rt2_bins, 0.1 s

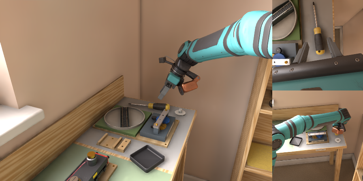R 552 -632 81, 48 5 -87, 11 -99 0, 52. Camera 338 214 494, 34 -84 -42, -93 -37 -1

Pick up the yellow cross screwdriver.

0 129 128 125 129 126 126 135
